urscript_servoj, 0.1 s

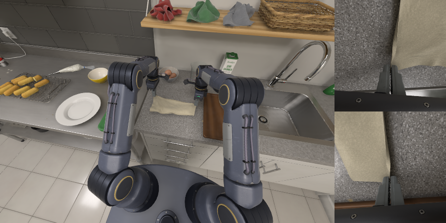R joints -26 60 -21 61 0 71 107, 580 -68 31, -10 0 -99, 99 -6 -10, 2. L joints -12 56 -24 59 0 73 85, 602 217 35, -10 0 -100, -99 6 10, 2. Torso joints 541. Base. Head 11 54. Camera 46 15 635, 58 12 -81, 20 -98 0
servoj([-0.4476, 1.0519, -0.3690, 1.0611, 0.0024, 1.2435, 1.8756]) # right
rq_move(251) # right
servoj([-0.2181, 0.9765, -0.4261, 1.0291, 0.0005, 1.2658, 1.4835]) # left
rq_move(250) # left
set_torso([0.541])
set_base([0.000, 0.000, 0.0000])
set_head([0.1986, 0.9366])

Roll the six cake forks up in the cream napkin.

servoj([-0.4447, 1.0614, -0.3697, 1.0586, 0.0054, 1.2406, 1.8827]) # right
rq_move(246) # right
servoj([-0.2138, 0.9849, -0.4243, 1.0298, 0.0008, 1.2545, 1.4793]) # left
rq_move(246) # left
set_base([0.000, 0.000, 0.0002])
